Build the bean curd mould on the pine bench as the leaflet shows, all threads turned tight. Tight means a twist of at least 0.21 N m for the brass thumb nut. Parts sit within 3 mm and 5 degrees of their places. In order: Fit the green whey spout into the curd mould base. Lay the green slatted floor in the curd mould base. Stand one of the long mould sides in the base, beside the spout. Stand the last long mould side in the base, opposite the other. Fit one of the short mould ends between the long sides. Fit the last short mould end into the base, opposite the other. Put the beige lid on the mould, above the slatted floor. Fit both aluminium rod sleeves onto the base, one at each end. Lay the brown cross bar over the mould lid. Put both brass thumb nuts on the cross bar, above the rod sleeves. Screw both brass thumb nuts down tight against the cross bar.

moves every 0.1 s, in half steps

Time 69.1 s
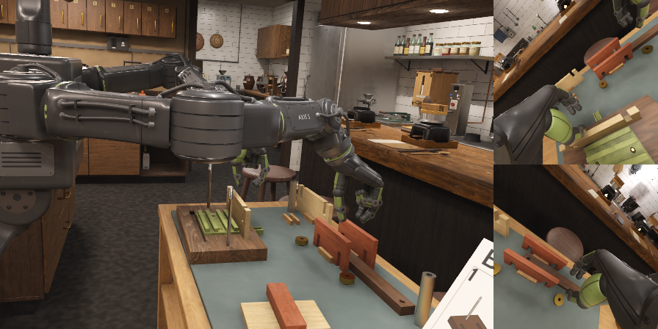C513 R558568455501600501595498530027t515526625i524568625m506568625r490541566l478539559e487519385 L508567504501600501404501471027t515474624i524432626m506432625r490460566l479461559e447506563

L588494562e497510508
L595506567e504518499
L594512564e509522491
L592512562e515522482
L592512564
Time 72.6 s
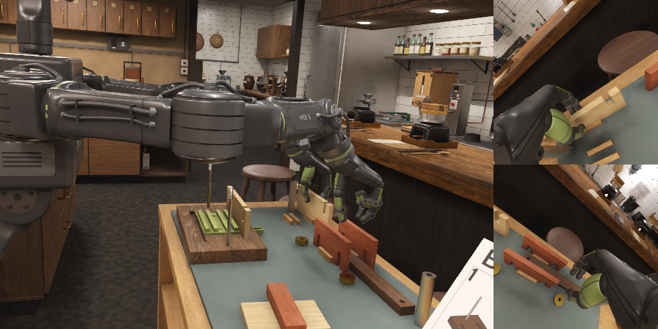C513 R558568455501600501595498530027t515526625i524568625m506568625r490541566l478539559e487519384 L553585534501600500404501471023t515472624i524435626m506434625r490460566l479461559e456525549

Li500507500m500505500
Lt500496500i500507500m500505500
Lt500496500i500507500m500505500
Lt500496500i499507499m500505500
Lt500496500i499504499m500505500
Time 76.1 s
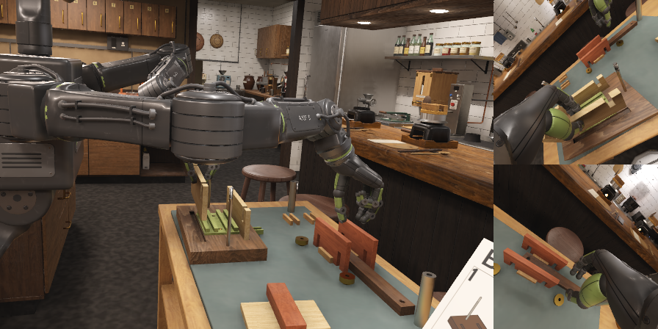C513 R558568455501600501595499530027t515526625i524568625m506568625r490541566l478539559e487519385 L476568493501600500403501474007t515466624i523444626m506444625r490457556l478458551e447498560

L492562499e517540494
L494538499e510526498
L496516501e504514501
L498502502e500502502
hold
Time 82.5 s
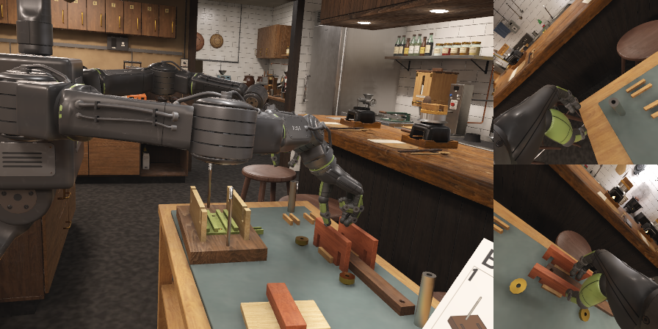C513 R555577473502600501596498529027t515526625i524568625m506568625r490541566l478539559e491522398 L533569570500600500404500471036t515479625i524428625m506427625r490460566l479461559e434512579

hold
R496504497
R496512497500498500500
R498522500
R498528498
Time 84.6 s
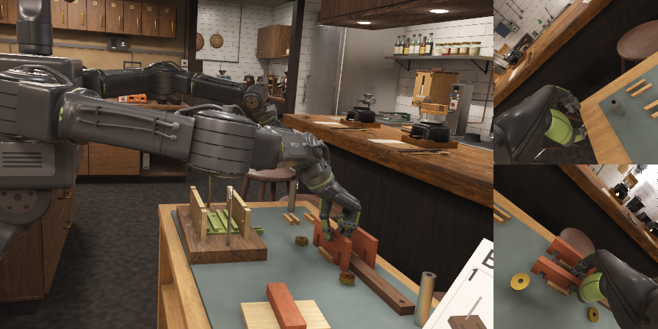C513 R555586473501600501595498530009t515535625i524559626m507560625r490541566l478539559e491527398 L533569570500600500404500470036t515479625i524428625m506427625r490460566l479461559e434512579

Rt500505499i499497499m500499500
Rt501513496i499494498m499497498r500500498l501500499
Rt502521493i498490497m499494497r500500497l501500497
Rt502522492i498489496m499491496
R498494498i498488496r500500497l501501497
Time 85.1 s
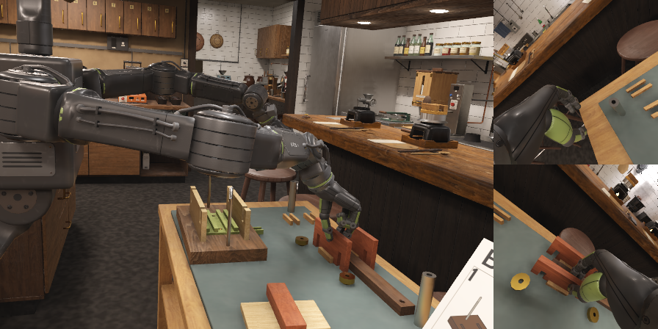C513 R555587473501600501595498530007t515537625i524559626m506559625r490540563l479539557e491527398 L533569570500600500404500470036t515479625i524428625m506427625r490460566l479461559e434512579

R498480498m500491496r500500497l501501498
R498458500l501501498
R493422503r500500497l500500498
R483394508500496500500e500448498 Le505502497
R458392522500478502500r500501497l500500498e497444491
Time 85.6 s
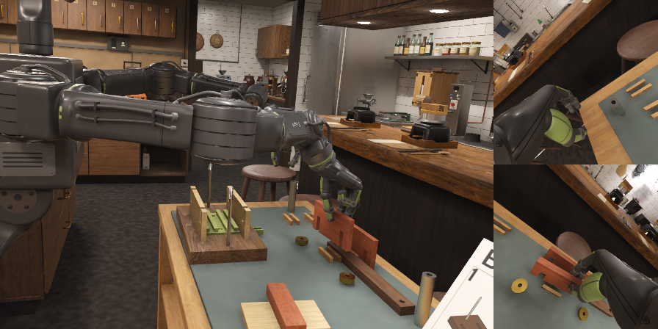C513 R553572474502600501595498531007t515537625i524558626m506559625r490540559l479540554e491520397 L533569570500600500404500471036t515479625i524428625m506427625r490460566l479461559e434512579

R434406537500458502500
R416432550500444500500
R404454559502438500500r500501498l500501499
R402474558500436502500
R404484559500436502500
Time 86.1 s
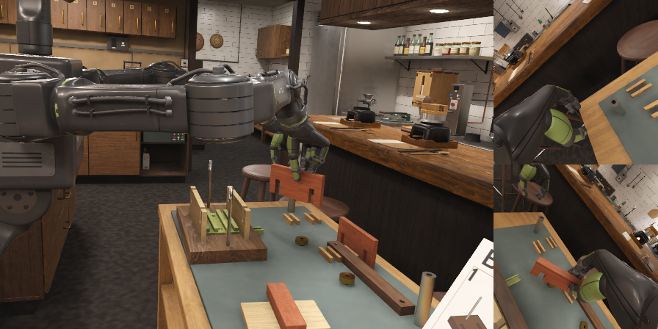C513 R531556487501600501569499572007t515537625i524558626m506559625r490542556l479541552e490514395 L533569570500600500404500470036t515479625i524428625m506427625r490460566l479461559e435512579

R406490559502436502500r499501499l500501499
R404490559502436502500e507504531
R405492557500436500500e508502540
R402490558500436500500
R400490562502436502500
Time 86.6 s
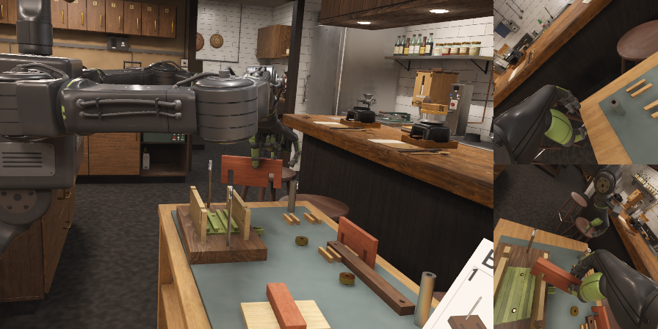C513 R506554503500600501517499599007t515537625i524558626m506559625r490543556l478542551e492515403 L533569570500600500404500470036t515479625i524428625m506427625r490460566l479461559e435512579

R400494562502438502500
R411506554500446500500
R429520542500458500500
R458530522500476500500
R483528508e500512512
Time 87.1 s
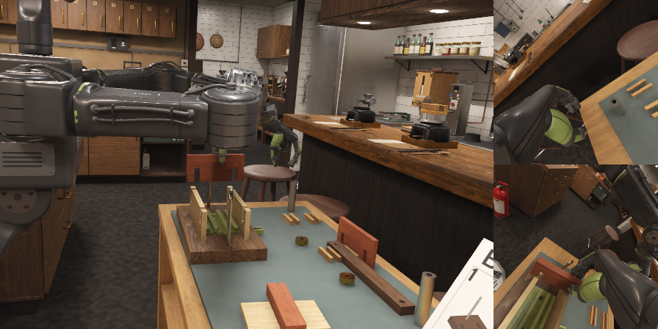C513 R485557516500600500473500596007t515537625i524558626m506559625r490543556l478542551e493520417 L533569571500600500404500470036t515479625i524428625m506427625r490460566l479461559e435512579

R498516498
hold
Rt504521492
R498498498
hold
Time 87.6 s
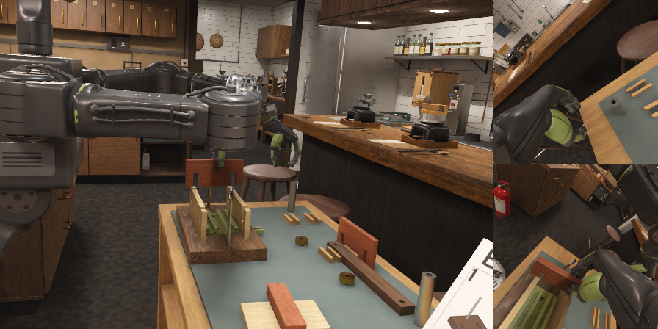C513 R485560516500600501473499596007t515537625i524558626m506559625r490543556l478542551e493520417 L533569571500600500404500471036t515479625i524428625m506427625r490460566l479461559e435512579

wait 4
R499498496
hold
hold
hold
R498502498502502502500
R497508495
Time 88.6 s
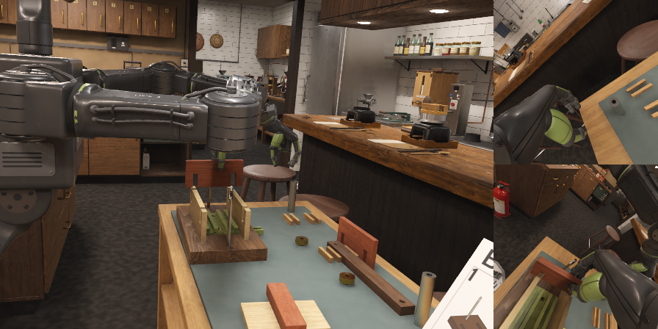C513 R485560516499600501474498597007t515537625i524558626m506559625r490543556l478542551e493521417 L533569571500600500404500470036t515479625i524428625m506427625r490460566l479461559e435512579

R497512495501504504500
R496514497501504504500
R498518498
R498524498
R498526498
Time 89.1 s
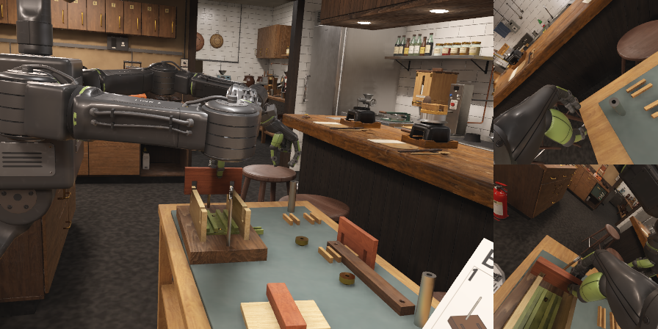C513 R485566516497600502476497597007t515537625i524558626m506559625r490543556l478542551e493524416 L533569571500600500404500470036t515479625i524428625m506427625r490460566l479461559e435512579

R498526498
R498518498
R498512498
R498508498
R499506496
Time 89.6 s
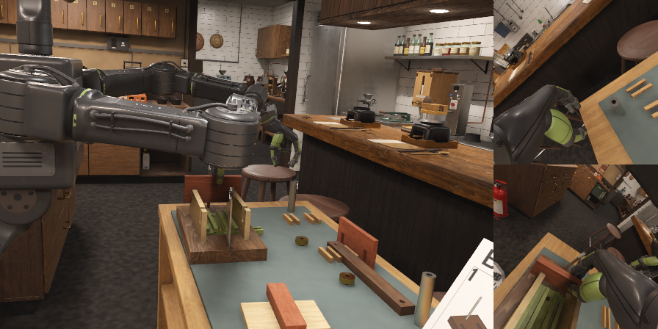C513 R485571516497600502476497597007t515537625i524558626m506559625r490543556l478542551e493527416 L533569571500600500404500470036t515479625i524428625m506427625r490460566l479461559e435512579

R499504496
hold
hold
Ri497488495
hold
R498502498
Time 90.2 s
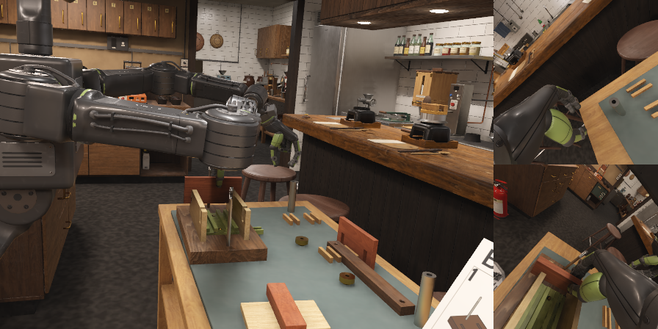C513 R485571515497600502476497597007t515537625i524558626m506559625r490543556l478542551e492528415 L533569571500600500404500470036t515479625i524428625m506427625r490460566l479461559e435512579

R498510498
R496520497
R496526497
R498524498
R498518498
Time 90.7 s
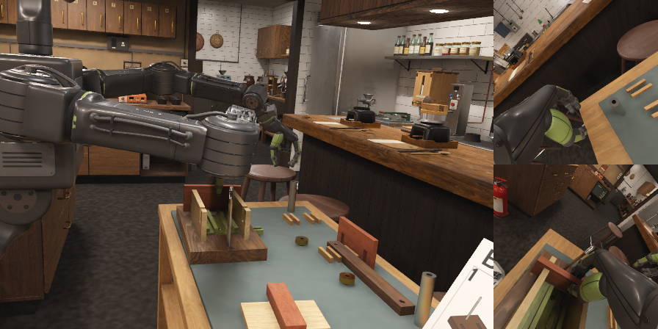C513 R485577515497600502476497597007t515537625i523558626m506559625r490543556l478542551e492531415 L533569571500600500404500470036t515479625i524428625m506427625r490460566l479461559e435512579

R498512498
R498508498
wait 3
Rt501511496i499494498m500496498
Rt500501500i500499500m500499500
Rt500498500i500502500m500502500
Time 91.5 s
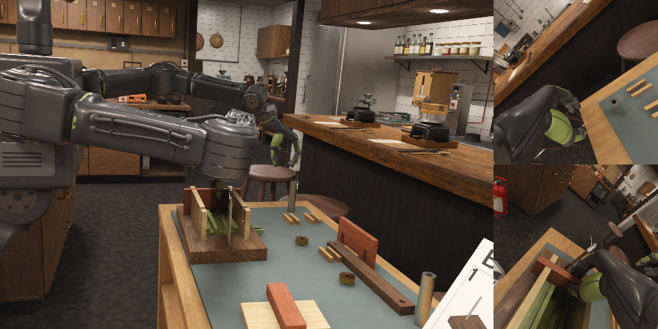C513 R485579516497600502476497597009t515535625i524559626m507559625r490543556l478542551e492532416 L533569571500600500404500470036t515479625i524428625m506427625r490460566l479461559e435512579

Rt500496500i500504500m500504500
Rt500489499i500510499m500511499r500499502l500499501
Rm500510500r500498506l501497503
Rt500493500i500505500m500504501l501498505
Rt500498500r500498504
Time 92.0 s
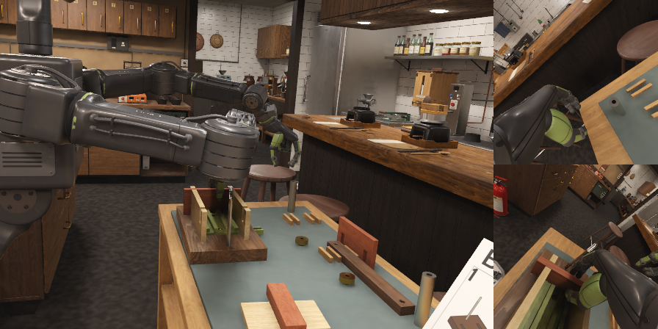C513 R485579516497600502476497597029t515525625i524568625m507569625r490541561l479539555e492532416 L533569571500600500404500470036t515479625i524428625m506427625r490460566l479461559e435512579

R498490498t500501500m500498500r500500505l500500502
R498472498l500500503e502482498
R509450491500504500500e505466497
R529430482500512502500r500500502l500500503
R557436468501524504500
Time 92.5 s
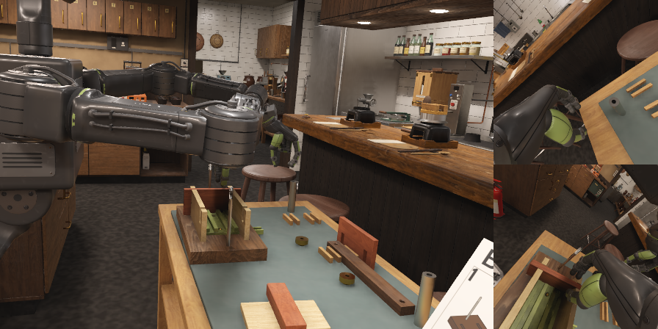C513 R490568514496600502482497598027t515526624i524568626m507568625r490540566l478539559e493526414 L533569571500600500404500470036t515479625i524428625m506427625r490460566l479461559e435512579

R587466456503540507500l501500501
R605496447505550509500l501500501
R609510445505556509500
R609512447505558507500e494500459
R605512449503558507500
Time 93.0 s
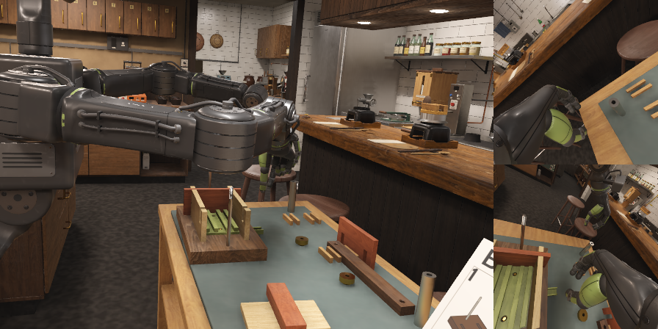C513 R518568501491599510530493595027t515526624i524568626m507568625r490540566l479539560e492525401 L533569570500600500404500471036t515479625i524428625m506427625r490460566l479461559e435512579

R602510451503560507500
R600512450505560509500
R603510449505560509500
R605510449505560507500
R605512449503558507500e504494515
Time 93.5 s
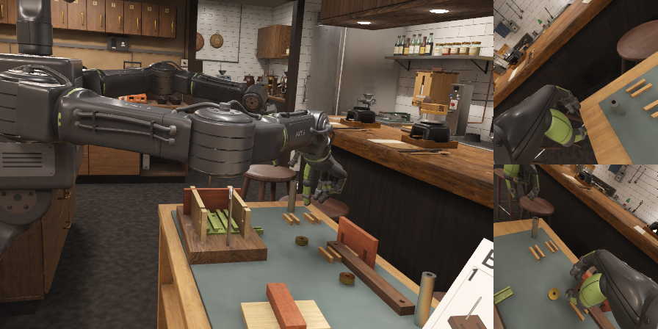C513 R547571488490598520576495564027t515526624i524568626m507568625r490540566l479539560e491526397 L533569570500600500404500470036t515479625i524428625m506427625r490460566l479461559e434512579

R607512447503556507500
R600508452503552507500
R587512458503544505500
R563516471502530502500
R531522484500516500500
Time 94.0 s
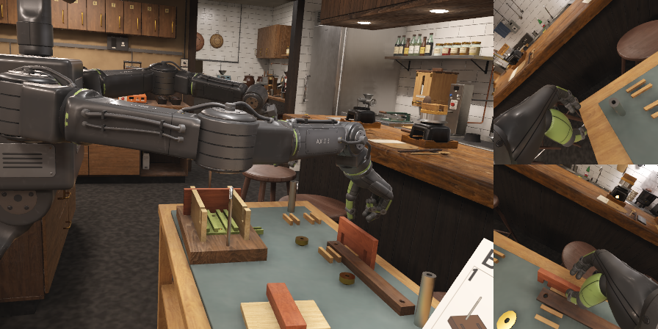C513 R570575477493596526595499531027t515526624i524568626m507568625r490540566l479539560e492526405 L533569570500600500404500471036t515479625i524428625m506427625r490460566l479461559e434512579

R507518497500506500500
R498508500
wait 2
R496498499
hold
R496504499
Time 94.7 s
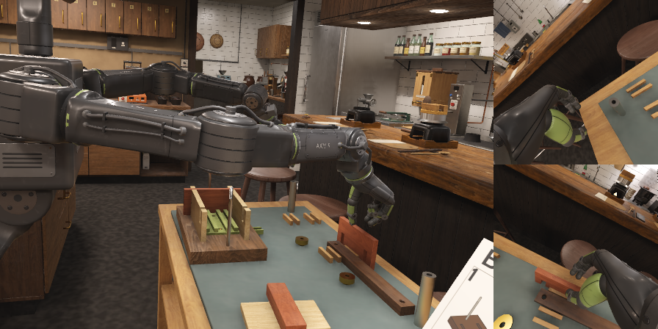C513 R570577477493596526596499529027t515526624i524568626m507568625r490540566l479539560e492528406 L533569570500600500404500470036t515479625i524428625m506427625r490460566l479461559e434512579

R498512502
R498522502
R498526502500498498500
R496528499
R496522499
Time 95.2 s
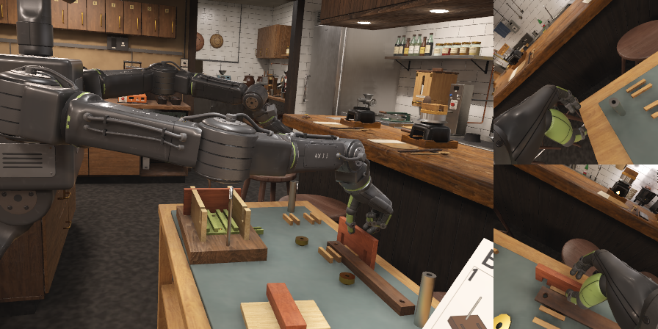C513 R570584478494596526595498530027t515526624i524568626m507568625r490540566l479539560e492531407 L533569570500600500404500470036t515479625i524428625m506427625r490460566l479461559e434512579

R496514497
R498508498
hold
R496500499
R496498499
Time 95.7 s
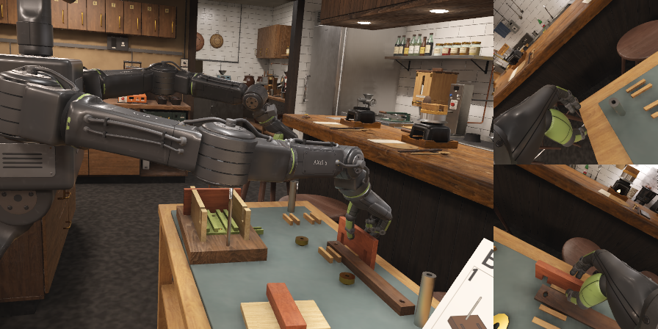C513 R570586478494596526595498530027t515526624i524568626m507568625r490540566l479539560e492533407 L533569570500600500404500471036t515479625i524428625m506427625r490460566l479461559e434512579

hold
hold
hold
R496496501
hold
R496496501
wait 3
Rt500505500i500494500m500495500
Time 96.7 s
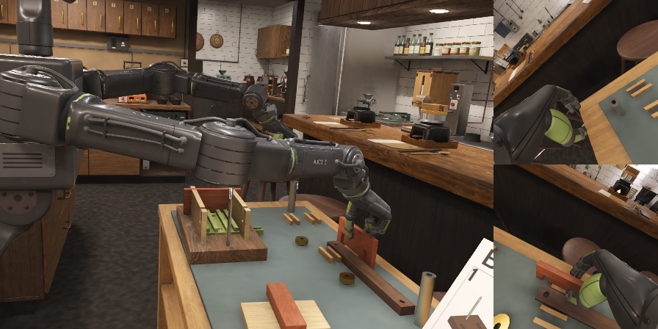C513 R570586478494596526595498530027t515526624i524568626m507568625r490540566l479539560e492532407 L533569570500600500404500470036t515479625i524428625m506427625r490460566l479461559e434512579

hold
Rt500505500i500494500m500495500
Rt500504500i500494500m500495500
Rt500504500i500494500m500495500
Rt500504500i500494500m500495500
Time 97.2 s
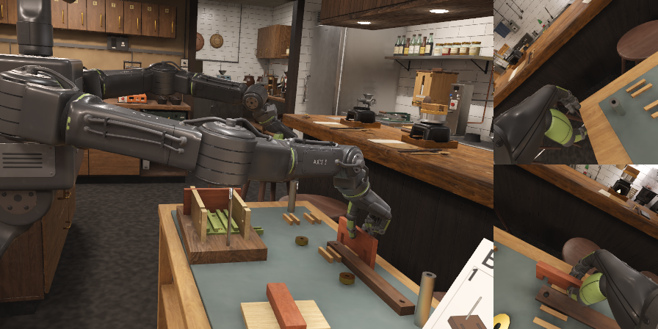C513 R570586478494596526595498530012t515533624i524559626m507560625r490540566l479539560e492532407 L533569570500600500404500470036t515479625i524428625m506427625r490460566l479461559e434512579

Rt500505500i500495500m500495500
Rt500500499i500499499m500495500
Rt500506498i499495498m500498499r500500499
Rt501514495i498492497m499496497r500500497l500500498
Rt502522492i498490496m499493495
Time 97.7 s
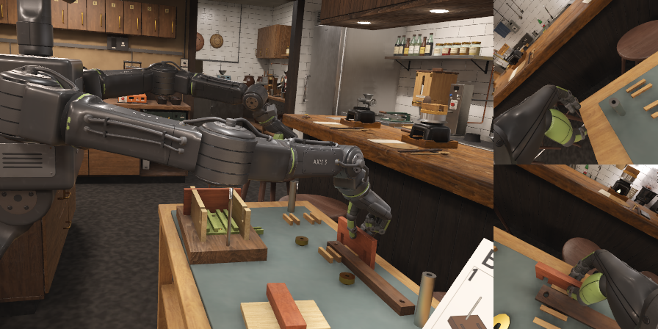C513 R570586478494596526595498530008t515533624i524556626m507557625r490540565l479539559e492532407 L533569570500600500404500470036t515479625i524428625m506427625r490460566l479461559e434512579

Rt502522492i498489496m499492496r500500497l501500497
R496488497t502520493r500500497l501501497
R496470497r500500497
R492442499r500500497l500500498e501466492
R480410499500494500500r500500497l500500498
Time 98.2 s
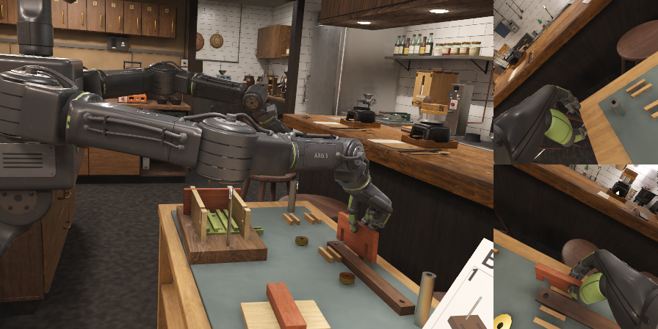C513 R570581478494596526595498530007t515535624i525556626m506557625r490540561l479540555e492529406 L533569570500600500404500471036t515479625i524428625m506427625r490460566l479461559e434512579

R458398498500480500500
R427412499500458500500t503520493r500501497l500501498
R407432500500444500500
R396450503500438502500
R394466503500436502500r500501499l500501498e491500466
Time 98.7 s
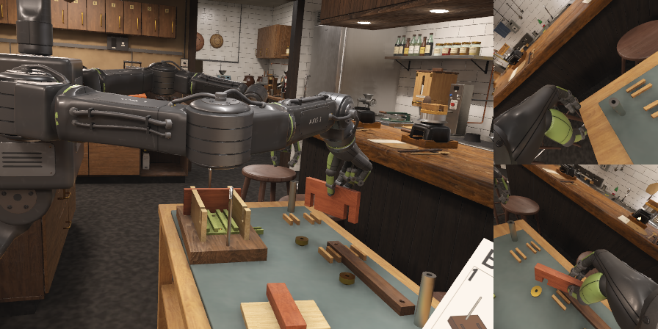C513 R551560478486597521578498563007t515535624i525556626m506557625r490541557l478541552e490522393 L533569570500600500404500470036t515479625i524428625m506427625r490460566l479461559e434512579

R396474503500434500500e492504474
R400474503500436500500e494502483 L498498500
R398474505502436502500r500501499 Le505496495
R396476505500436502500
R396470505500436502500
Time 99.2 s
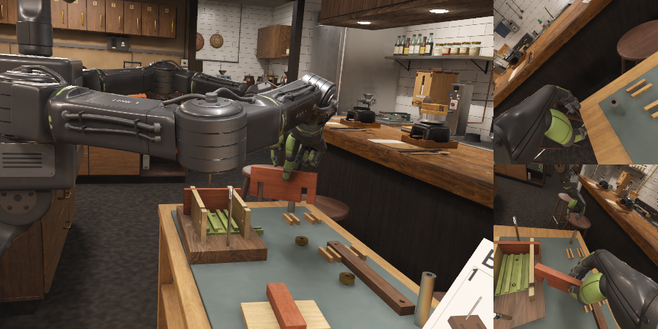C513 R523554478478597509530498595007t515535624i525556626m506557625r490542556l478542551e488522387 L534568570501600500404501471036t515479625i524428625m506427625r490460566l479461559e435511579

R392476504500436502500
R386474505500436502500
R396496507500444502500
R420532504500456502500
R449552503500472502500
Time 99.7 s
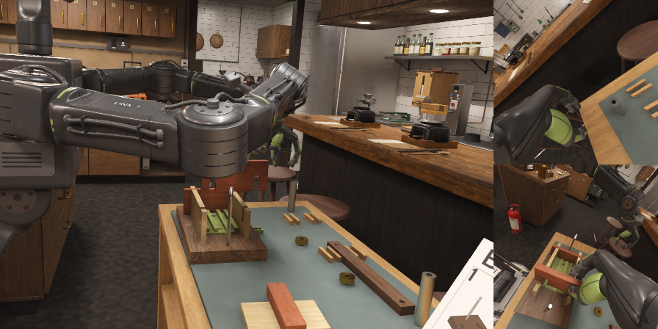C513 R497553479476597496479499598007t515535624i525556626m506557625r490542556l478542551e489525390 L533569571500600500404500470036t515479625i524428625m506427625r490460566l479461559e435511579

R478544501e498520500
R492526501502498500500e498508498
hold
hold
R498496498500500500500
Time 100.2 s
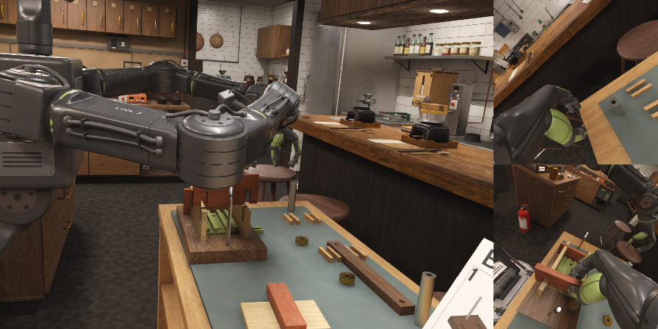C513 R494560479476597495474499596007t515535624i525556626m506557625r490542556l478542551e488528389 L533569570500600500404500471036t515479625i524428625m506427625r490460566l479461559e435511579

hold
R500498500
hold
R498502500500502500500
R498506500498504502500
R498510500498506502500t504520493i497488495m500491495r499501500
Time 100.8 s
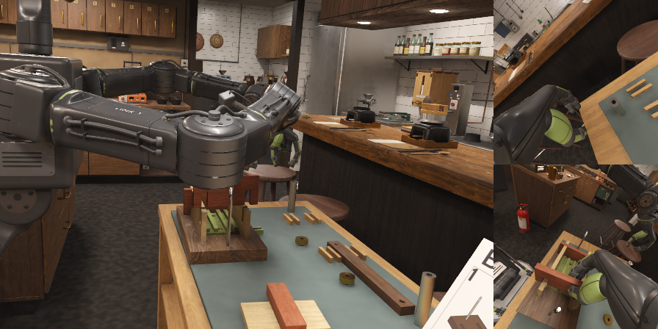C513 R495561479476597495475499597007t515535624i525556626m506557625r490542556l478542551e488528389 L533569570500600500404500470036t515479625i524428625m506427625r490460566l479461559e435511579

R498512502498508502500
R498516502498506502500
R498522500
R498528500
R498528500
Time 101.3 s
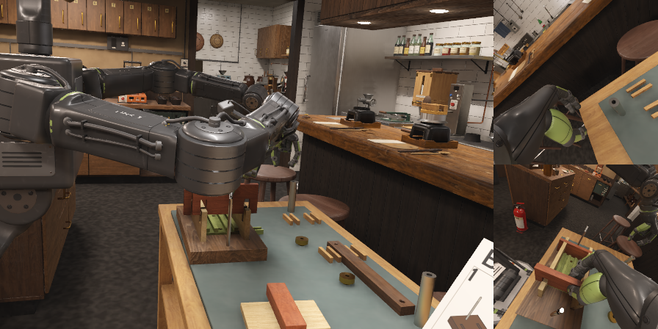C513 R495566480474596494479500598007t515534624i525556626m507557625r490543556l478542551e488530389 L533569570500600500404500470036t515479625i524428625m506427625r490460566l479461559e435511579

R498524498
R498516498
R498510500
R498508500
hold
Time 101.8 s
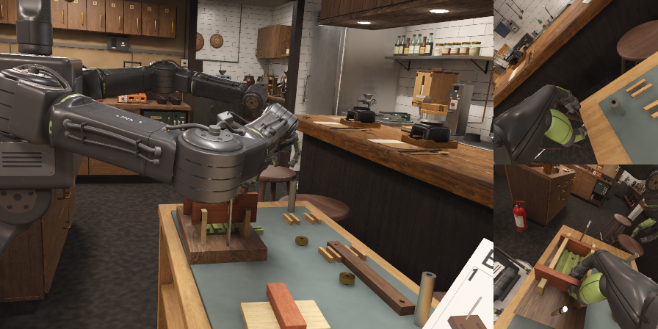C513 R495571480474596494479500598007t515534624i525555626m507557625r490543556l478542551e488533389 L533569570500600500404500471036t515479625i524428625m506427625r490460566l479461559e435511579

R498500500
hold
hold
hold
R498504498
R498512498
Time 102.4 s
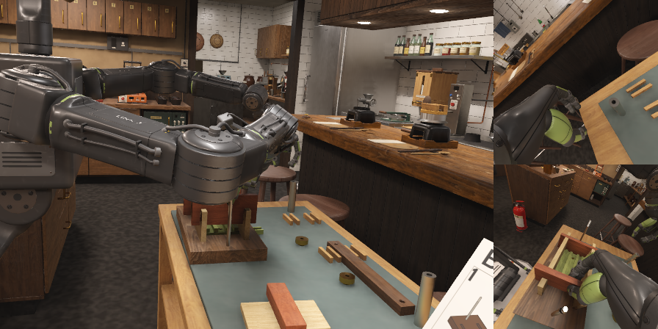C513 R495572480474596494479500598007t515534624i525555626m507557625r490543556l478542551e487533389 L533569570500600500404500470036t515479625i524428625m506427625r490460566l479461559e435511579

R498520498
R498524500
R498524500
R496520499
R496512499
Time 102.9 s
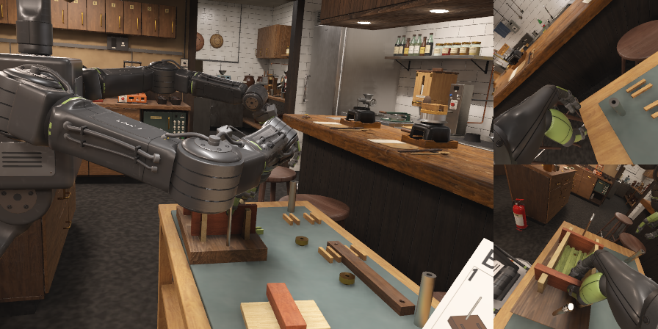C513 R495578480474596494479500598007t515534624i525555626m507557625r490543556l478542551e487536389 L533569570500600500404500470036t515479625i524428625m506427625r490460566l479461559e435511579

R498506500
R498502498t505520492
hold
hold
hold
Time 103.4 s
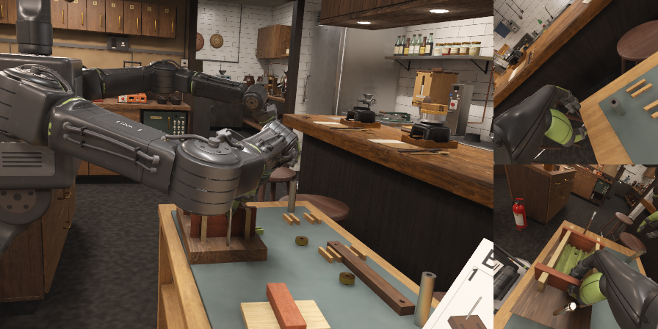C513 R495579480474596494479500598006t516534624i525556626m507557625r490543556l478542551e487537389 L533569570500600500404500470036t515479625i524428625m506427625r490460566l479461559e435511579

hold
hold
R498500498
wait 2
R498502500t502510497i498494498m499496498
Rt499500500i500499500m500499500
Rt500498500i500502500m500502500
Rt500496500i500504500m500504500
Rt500491500i500513500m500512500r500499502l500499501
Rt500480500i500523499m500520500r500500504l501497503
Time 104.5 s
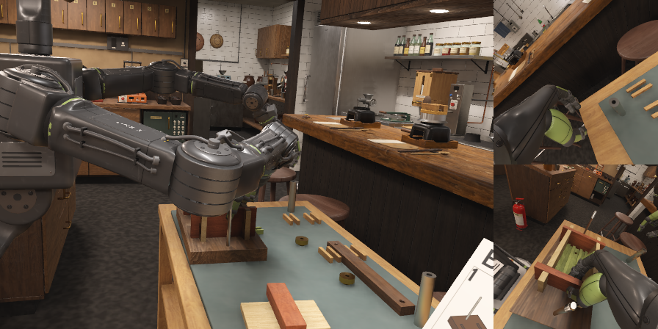C513 R495580480474596494479500598017t516529624i525561626m507562625r490543556l478541551e487537389 L533569570500600500404500470036t515479625i524428625m506427625r490460566l479461559e435511579

R498496498t499485500i499518499r500499504l501498505
Rt499492500r501497504
Ri499502500m499503500r500497504l500500502
R498498500r500499505l500501503
hold
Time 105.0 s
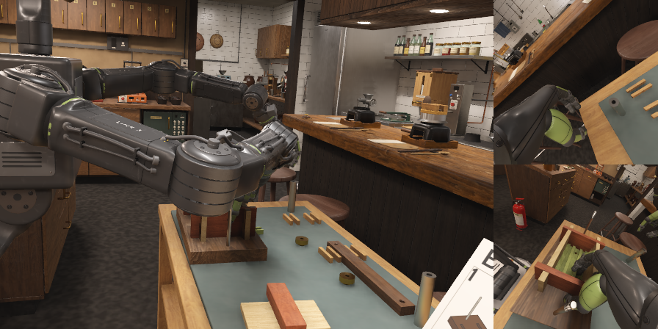C513 R495580480474596494479500598048t515515624i524579625m506578625r490540563l478539556e487537389 L533569570500600500404500471036t515479625i524428625m506427625r490460566l479461559e435511579

Rr500500502l500500503
R498488500r500500501
R498472500e504482501
R498444498l501500501
R499412494
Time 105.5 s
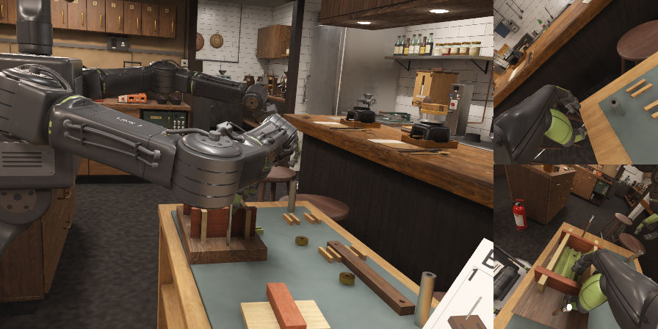C513 R495574480474597494479500598048t515515624i524578625m506578625r490540566l478539559e487534389 L533569570500600500404500470036t515479625i524428625m506427625r490460566l479461559e435511579

R503394480500508498500
R513394455498518498500
R523422429497532495500e474456431
R530462405495546493500e457470411
R533498398495556491500e443488405
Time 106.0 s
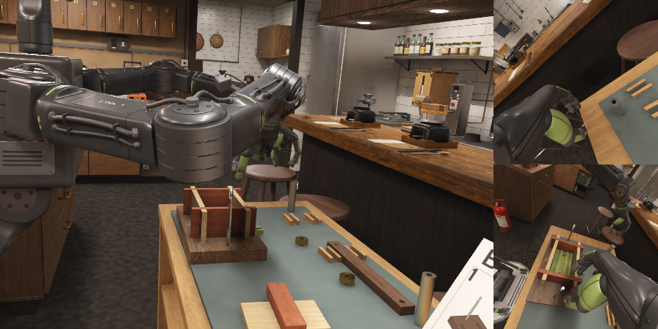C513 R500553466477597498502503600047t515516624i524578625m506578625r490540566l479539560e482523375 L533569571500600500404500471036t515479625i524428625m506427625r490460566l479461559e435511579

R533518402495560491500e437496410
R530528409493560491500e437494422
R529534415493560491500
R528536419493558491500
R526538419493560491500
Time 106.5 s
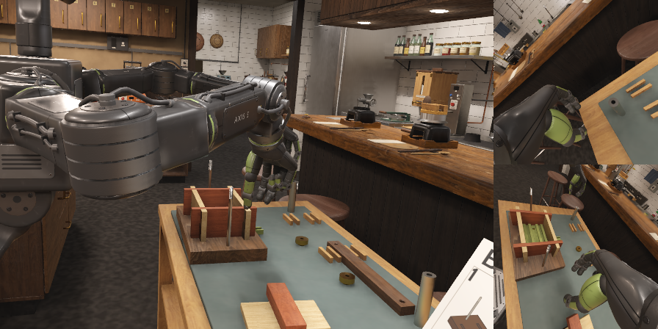C513 R509561441486599504555505584047t515516624i524578625m506578625r490540566l479539560e464522354 L533568570500600500404500470036t515479625i524428625m506427625r490460566l479461559e435512579

R526540417493560491500
R528538417494560489500
R529540415494560489500
R529542411493560491500
R528550419493554491500
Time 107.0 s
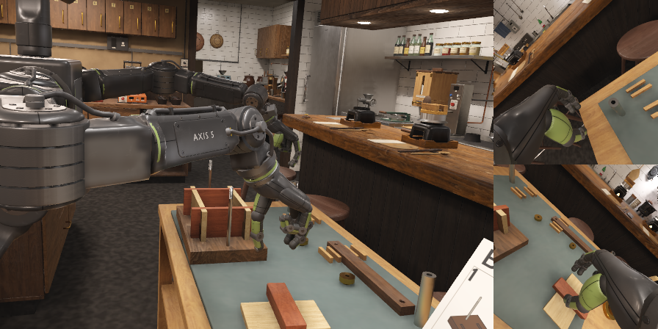C513 R518572418496600504591502541047t515516624i524578625m506578625r490540566l479539560e450523344 L533569570500600500404500470036t515479625i524428625m506427625r490460566l479461559e435512579

R521560438493546491500
R512560463495532493500
R504544484498514498500
R500524498
R498508502
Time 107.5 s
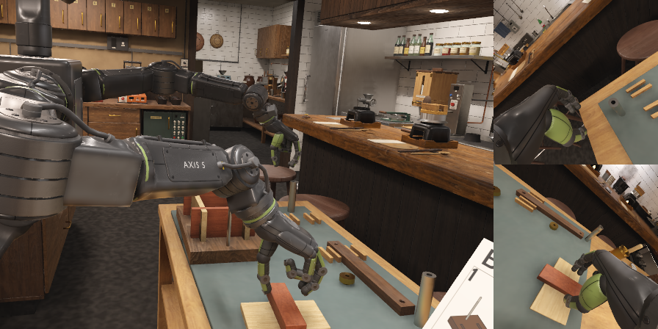C513 R522585409501600502598499519047t515516624i524578625m506578625r490540566l479539560e449525344 L533569570500600500404500470036t515479625i524428625m506427625r490460566l479461559e435512578

R498500502
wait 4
R497496504
hold
hold
hold
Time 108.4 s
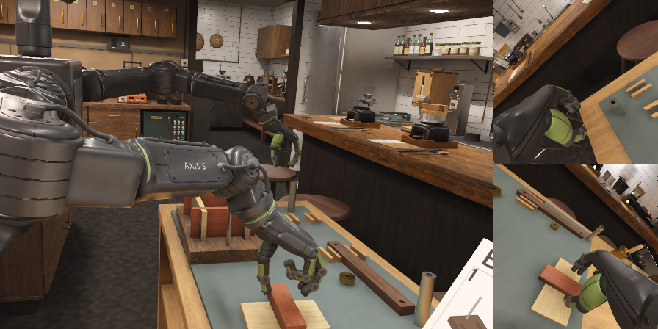C513 R522585409501600502598499519047t515516624i524578625m506578625r490540566l479539560e449525344 L533569570500600500404500470036t515479625i524428625m506427625r490460566l479461559e435512579

R500504502
R499512504
R499520504498500500500
R499526504498498498500
R499526504
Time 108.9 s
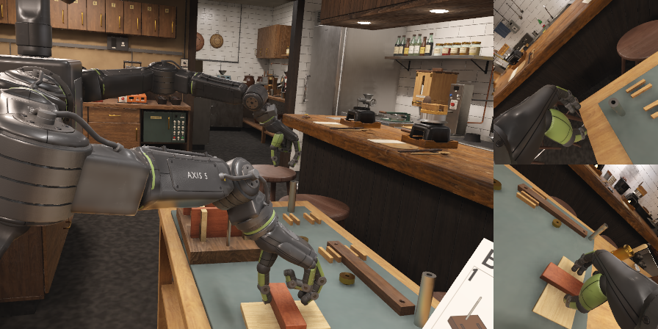C513 R522591410501600501598498519047t515516624i524578625m506578625r490540566l479539560e450526345 L533569570500600500404500470036t515479625i524428625m506427625r490460566l479461559e435512579

R500522502
R498514502
R498508502
hold
hold
